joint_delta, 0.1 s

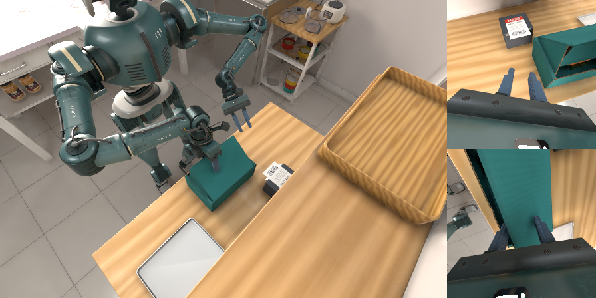R joints 88 26 -92 100 74 -85 -12, 493 -68 145, 26 -1 -97, 96 -5 26, 51. L joints 75 58 -99 133 15 -62 65, 467 154 133, 78 -21 -59, -41 -88 -23, 30. Torso joints 451. Base. Camera 769 -319 837, -35 40 -85, 72 69 3

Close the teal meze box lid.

R484504487522471512524505 L540502484489554508397500 B500500500
